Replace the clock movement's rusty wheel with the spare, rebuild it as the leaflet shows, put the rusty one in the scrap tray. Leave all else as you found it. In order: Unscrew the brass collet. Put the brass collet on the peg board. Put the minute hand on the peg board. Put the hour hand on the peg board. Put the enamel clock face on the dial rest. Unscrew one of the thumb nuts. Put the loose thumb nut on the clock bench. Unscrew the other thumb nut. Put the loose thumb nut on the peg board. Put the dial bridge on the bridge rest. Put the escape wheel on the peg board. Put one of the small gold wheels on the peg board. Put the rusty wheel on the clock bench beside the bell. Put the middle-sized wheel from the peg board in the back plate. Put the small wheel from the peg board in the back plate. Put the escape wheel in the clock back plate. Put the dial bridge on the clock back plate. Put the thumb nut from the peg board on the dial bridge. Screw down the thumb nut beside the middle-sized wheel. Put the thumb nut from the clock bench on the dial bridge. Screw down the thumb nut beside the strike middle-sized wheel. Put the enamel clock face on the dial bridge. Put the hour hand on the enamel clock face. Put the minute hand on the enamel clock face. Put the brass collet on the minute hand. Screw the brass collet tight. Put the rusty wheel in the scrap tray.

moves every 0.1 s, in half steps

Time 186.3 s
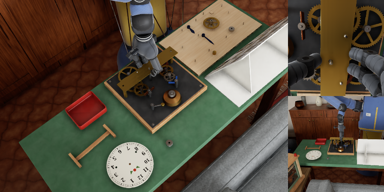C557 R474747441498600503436497577044t500465676i515531678m485531678e375630464

R502472502
R502464502
R500458500
R492460492
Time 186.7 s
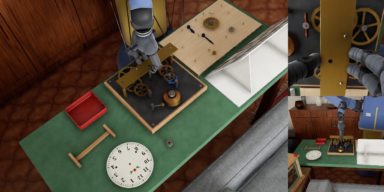C557 R474740441498600502436497577043t500464676i515530678m485530678e374627465

R481470477
R464486456e480502507
R451496440e474508507
R441498429e472514507
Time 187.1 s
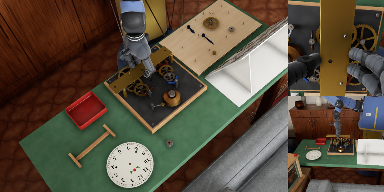C557 R468737433498600503436497577043t500464676i515530678m485530678e369627467

R435498423e472518505
R433500423e476518503
R435504423e482518499
R437512423e488520495
